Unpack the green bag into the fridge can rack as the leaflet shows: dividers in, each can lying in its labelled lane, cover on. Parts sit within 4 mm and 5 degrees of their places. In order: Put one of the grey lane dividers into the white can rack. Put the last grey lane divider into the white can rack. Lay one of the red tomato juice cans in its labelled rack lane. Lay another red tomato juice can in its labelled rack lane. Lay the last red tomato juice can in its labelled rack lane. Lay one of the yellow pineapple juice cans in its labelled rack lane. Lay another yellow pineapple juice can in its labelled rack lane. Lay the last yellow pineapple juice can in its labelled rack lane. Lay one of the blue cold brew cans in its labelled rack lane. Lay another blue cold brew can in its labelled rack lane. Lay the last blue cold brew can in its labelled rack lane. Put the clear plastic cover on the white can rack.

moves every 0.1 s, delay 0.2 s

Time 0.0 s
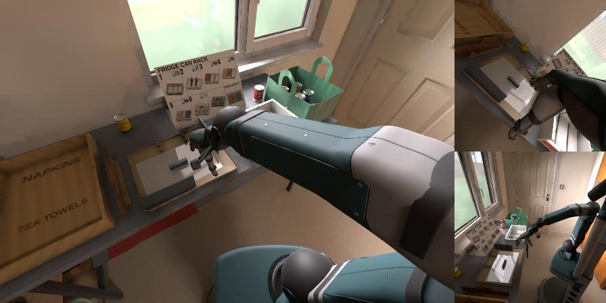C550 R483606337500600500440500580096t515488623i521606624m504606625e554526249 E499550

hold
R500499500
R500496500e500496500
R500491500e500491500
R500487500e500486500
R500483500e500482500
R500479500e500480500
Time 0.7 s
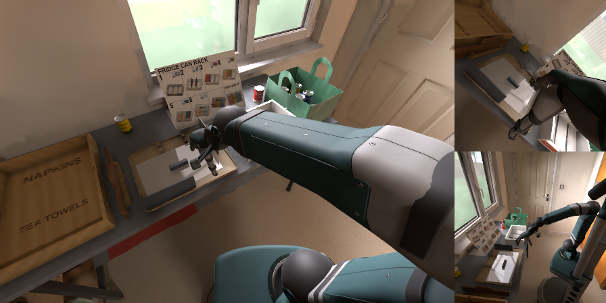C550 R483605337500600500440500580096t515488623i521606624m504606625e554526249 E499550

R501475500e501479499
R501474500e501479498
R500476500e500479499
R500479500e500479500
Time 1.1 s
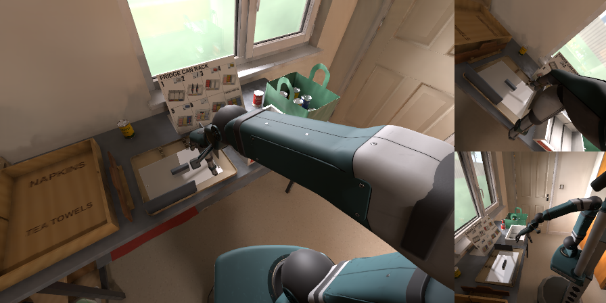C550 R483605337500600500440500580096t515488623i521606624m504606625e554526249 E499550

R500480500e500479501
R500480500e500479500
R500479500e500479500
R500478500e500479500
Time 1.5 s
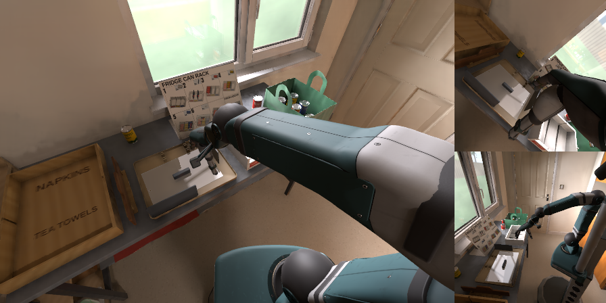C550 R483604337500600500440500580096t515488623i521606624m504606625e554526249 E499550

R500479500e500479500
R500480500e500479500
R500479500e500479500
R500479500e500479500
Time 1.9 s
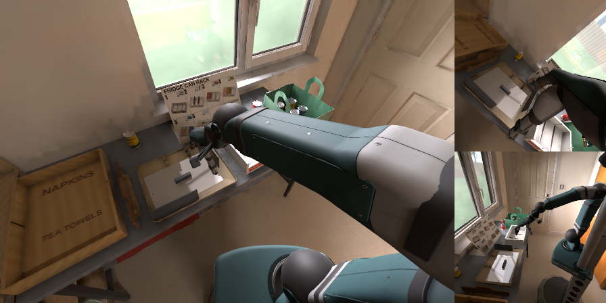C550 R483604337500600500440500580096t515488623i521606624m504606625e554526249 E499550

R500479500e500479500
R500480500e500479500
R500479500e500479500
R500480500e500479500
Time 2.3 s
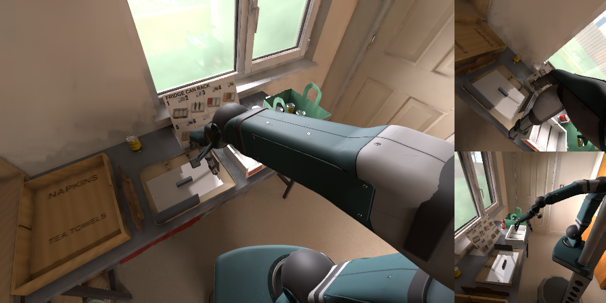C550 R483604337500600500440500580096t515488623i521606624m504606625e554526249 E499550

R500479500e500479500
R500479500e500479500
R500479500e500479500
R500479500e500479500
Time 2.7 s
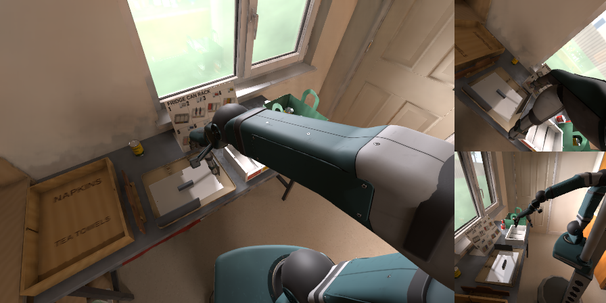C550 R483604337500600500440500580096t515488623i521606624m504606625e554526249 E499550

R500480500e500479500
R500479500e500479500
R501479500e500479500
R501479500e500479500
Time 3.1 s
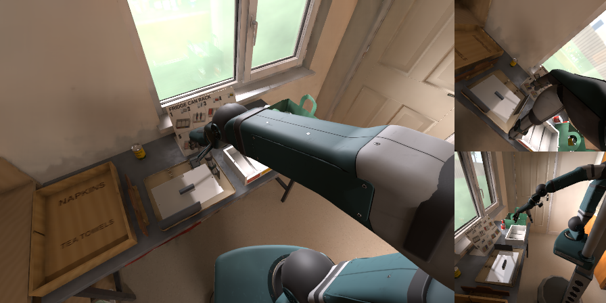C550 R482604337500600500440500580096t515488623i521606624m504606625e554526249 E499550

R500480500e500479500
R500482500e499479501
R500486500e499480502
R500490500e499486501
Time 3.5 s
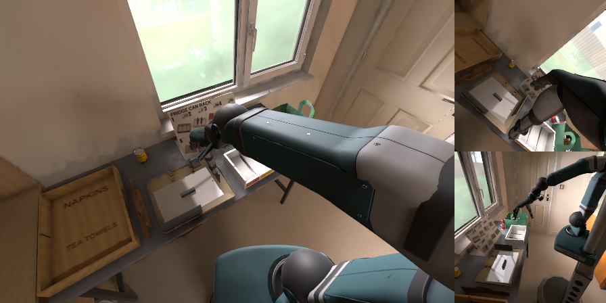C550 R483604337500600500440500580096t515488623i521606624m504606625e554526249 E499550

Re500494501
hold
hold
hold
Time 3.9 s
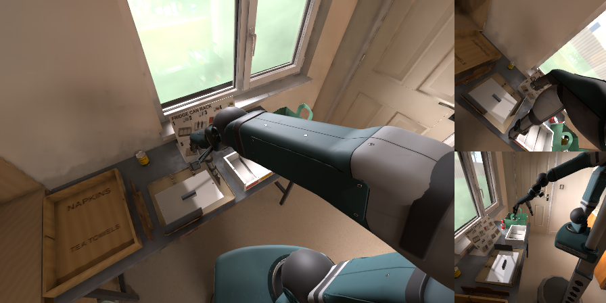C550 R483606337500600500440500580096t515488623i521606624m504606625e554526249 E499550

R500500500t500501500i500499500m500499500
R497509500500500501500t500511501i500488501m500488500
R493521499499501502500i500487501
R487533499498501502500t500514501i500487501m500488500
R484543498498501503500t500513500i500488500m500488500
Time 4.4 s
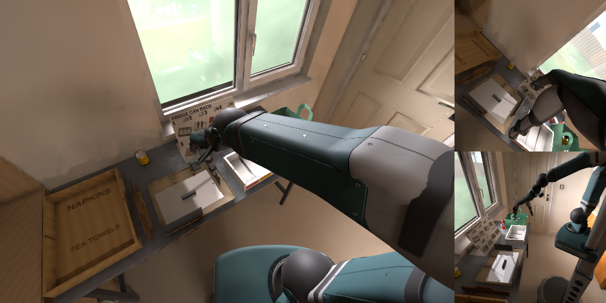C550 R482608337499600500440500580096t515491624i521602625m504603625e553526250 E499550

R482547497498501504500t500513500i500489500m500488500
R482548496498501504500t500512500i500490500m500488500
R482548496498502504500t500512500i500489500m500488500
R482549497498502504500t500510500i500489500m500488500
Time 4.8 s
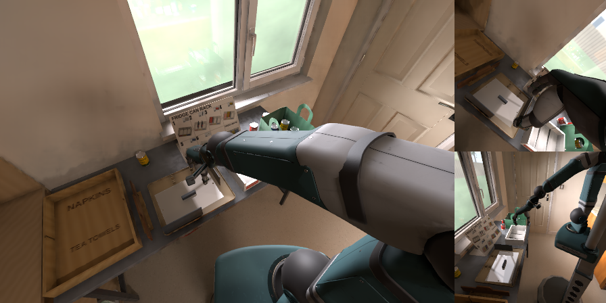C550 R476625336496600497441500581063t515508624i521585626m504587625e546525260 E499550

R481549497498501504500t500508500i500495500m500495500
R481549496498501504500t500502500i500496500m500496500
R481549496498502505500t500499500m500499500
R482548496498502505500t500504499i500494499m500496499
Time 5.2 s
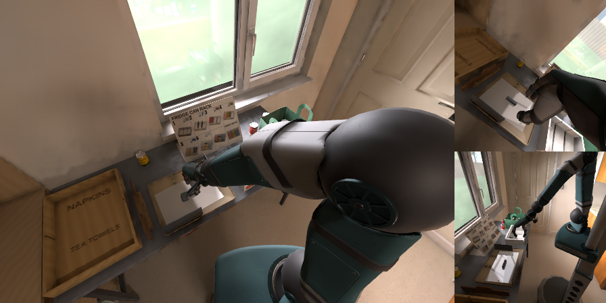C550 R468646335491599493443500582038t515520624i521573626m504573625e532526276 E499550

R482548496498502504500t500500499i500499500m500499500
R481549497498502504500t500502500i500501500
R481549497498502504500
R482549497498502504500
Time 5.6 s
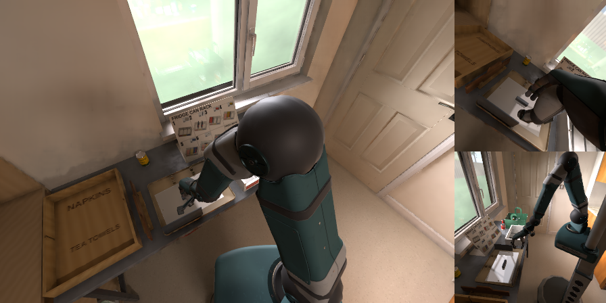C550 R460667333485598490445500584033t515523624i521569625m504571625e514535291 E499550

R484549497498502504500
R486547497498502503500
R491538499499501502500
R496528499
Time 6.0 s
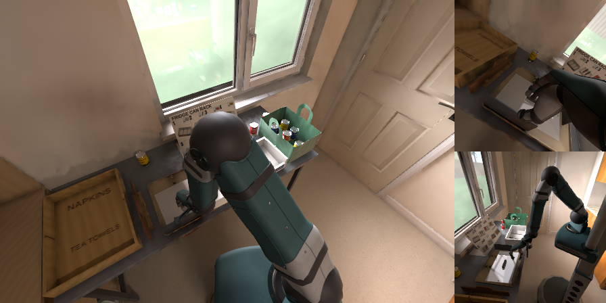C550 R452688332479597487447500585034t515523624i521571626m504571625e496552303 E499550

R499515499
hold
hold
hold
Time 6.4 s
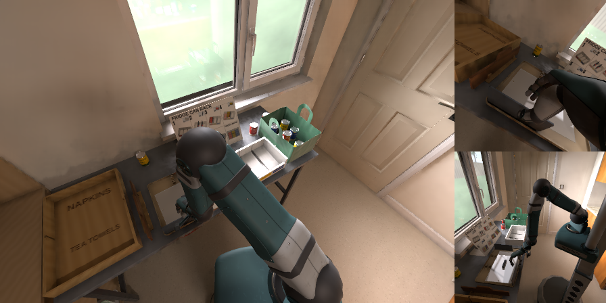C550 R450701331478596486448501585034t515523624i521571626m504571625e489563308 E499550

hold
R497509502t500504500i500496500m500496500
R495517504t500508499i500494499m500497499
R495521503t500504500i500495500m500495500
R497520502t500502500m500498500
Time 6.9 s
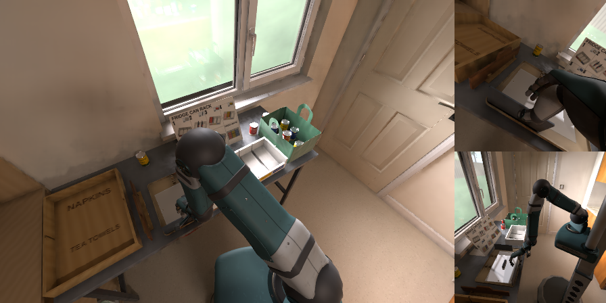C550 R449702331478596486448500585033t515523624i521571626m504571625e488565309 E499550

R500519501t501512497i500491498m500495499
R500517500t500502500i500498500m500497500
R500510500t501510497i500492498m500496499
R500503500t499495502i500503501m500501501
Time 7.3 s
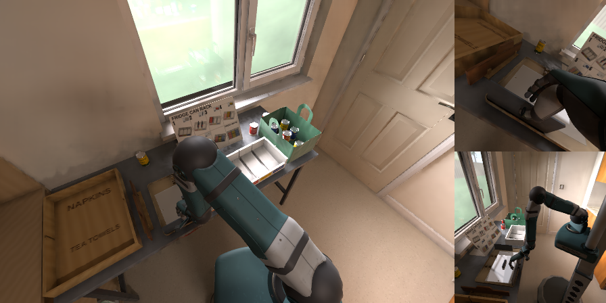C550 R448711332478596486448500585021t515530624i521564625m504566625e484573312 E499550

R501500500m500501501
Rt499498502i500499501m500496501
Rt500503500m500495500
Rt500506500m500494500
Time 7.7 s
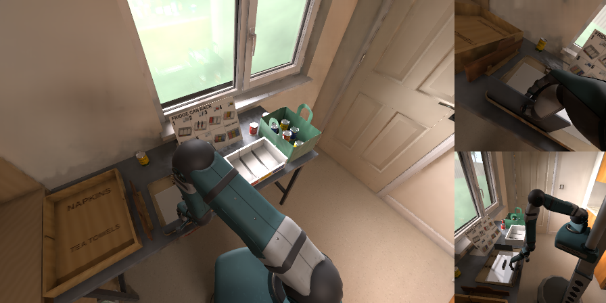C550 R448714332478596486448500585017t515532624i521562625m504564625e483576312 E499550

Rt500505500i500495500m500494500
Rt500504500i500495500m500495500
Rt500505500i500495500m500494500
Rt500505500i500495500m500494500
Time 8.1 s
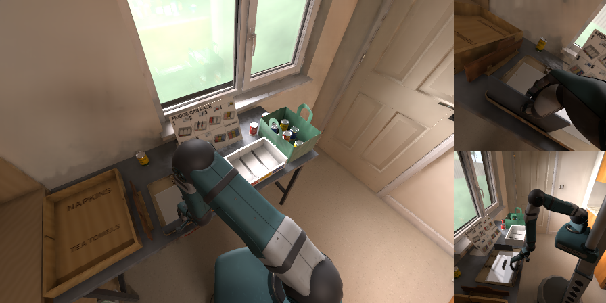C550 R448714332478596486448500585008t515536624i521558625m504558626e483576312 E499550

Rt500501500i500498500m500499500
Rt501514494i499491496m500496497
Rt503528486i498483491m501491494
Rt505536479i498478487m501487492
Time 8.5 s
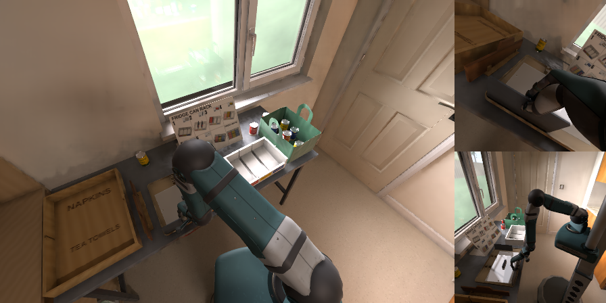C550 R448713332478596486448500585001t515537625i521554626m504554627e483576312 E499550

R500500500t505534481
Ri498477488m500487493
hold
hold
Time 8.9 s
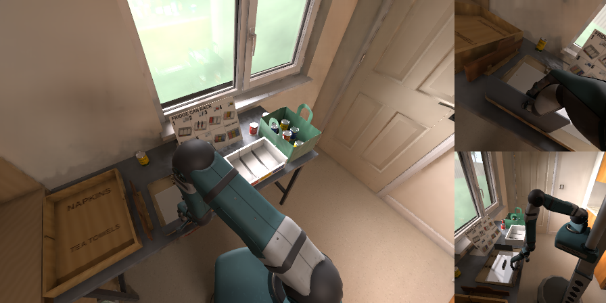C550 R448714332478596486448500585000t515541623i521553625m506554625e483576312 E499550

hold
R500490500
R500480500
R500473500
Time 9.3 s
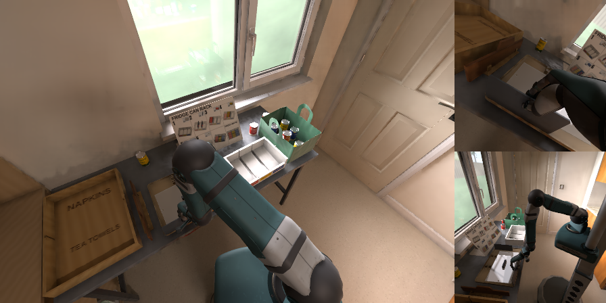C550 R448714332478596486448500585000t516541623i521553625m505554625e483576312 E499550

R502471500
R511472503499502498500
R523475507496504495500
R536484512494507493500
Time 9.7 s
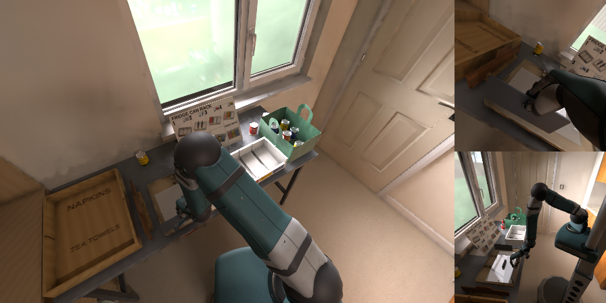C550 R448703332477596486448500585000t516541623i521553625m505554625e487566309 E499550

R547492516492510491500
R552498519491512490500
R554499519490512490500
R555500519490513491500
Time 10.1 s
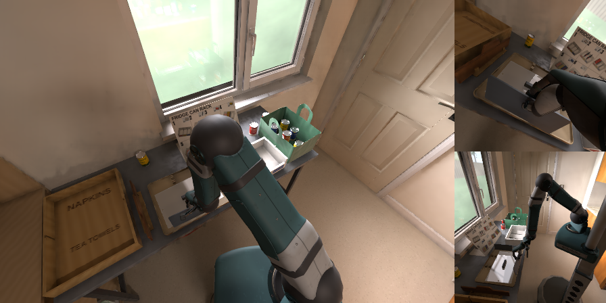C550 R462696337485597481458511590000t516541623i522553625m505554625e498556311 E499550

R556500519489513492500
R557501519489514492500
R558501518489514493500
R559501517489514494500
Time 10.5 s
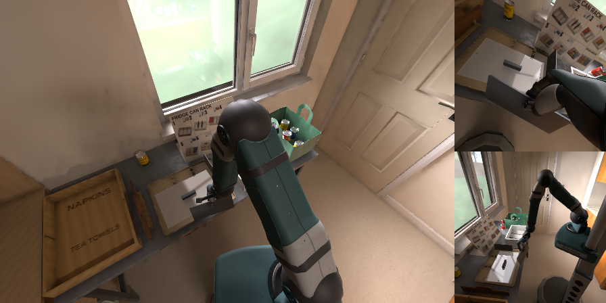C550 R485696344493594468478530593000t516541623i522553625m505554625e510553317 E499550

R559501516489515495500
R559502515489515496500
R559503514489515497500
R559503512489515498500
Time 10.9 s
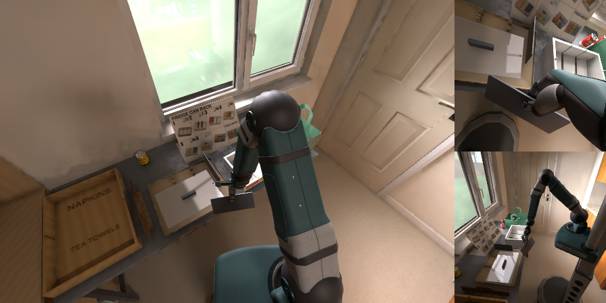C550 R508696350492589455501546589000t516541623i522553625m505554625e524553323 E499550

R560503510489515499500
R560503508490514500500
R559504505491514500500
R558505502492514501500
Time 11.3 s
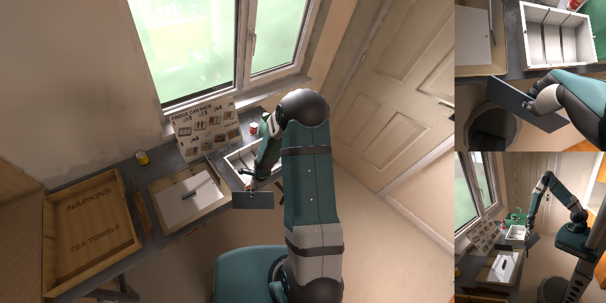C550 R533697355483581443522559578000t516541623i522553625m505554625e540556328 E499550

R557505499493514501500
R556505496495514501500
R556505493497514501500t505533482m500486492
R555503489498514501500
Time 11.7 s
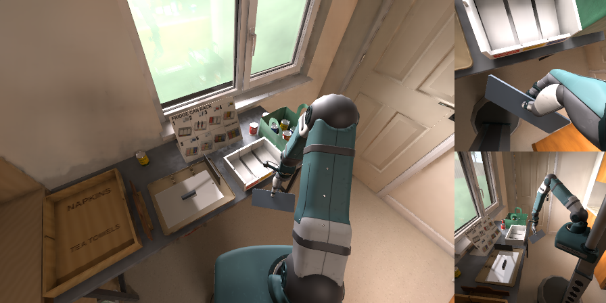C550 R558698356470573439536568564000t516541623i522553625m505554625e558560331 E499550

R550502487499513501500
R531501491500508500500
R510501497
R499501501500500500500
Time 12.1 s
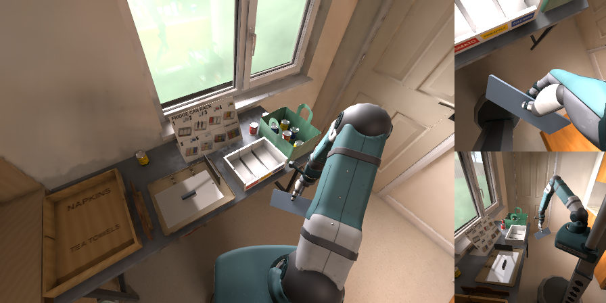C550 R581699352456570444547571552000t515541623i521553625m503553625e575563327 E499550

hold
R503500499500501500500
R522498491501506500500
R542497482502511499500
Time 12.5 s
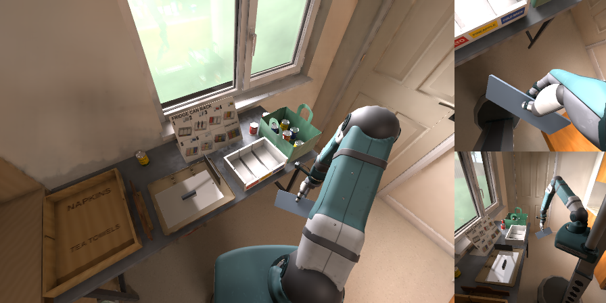C550 R583700351455570445548571551000t515541623i521553625m503553625e577564326 E499550

R551496474503514498500
R550495471504515497500
R545493468504515496500
R543491466505514495500i498476487
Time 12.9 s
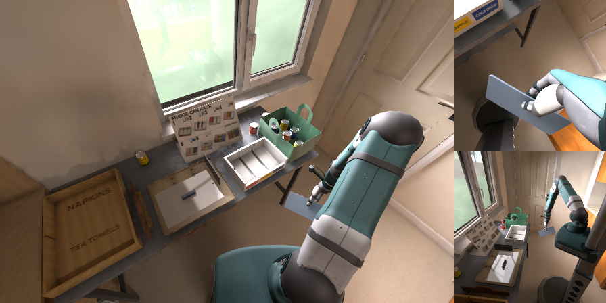C550 R598699345449572454556569546000t515541623i521553625m503553625e586563320 E499550

R542490464506515493500
R541489462506515492500
R540489460506516492500
R539488459505516491500
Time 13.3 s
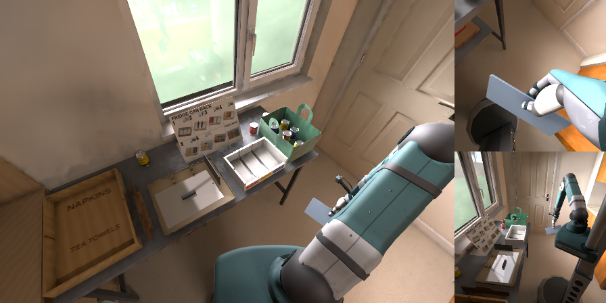C550 R617696331446579471570561536000t515541623i520553625m503553625e596558306 E499550

R539488459505516491500
R538488458505516490500
R537488457505516489500t504532483
R537488457504516489500
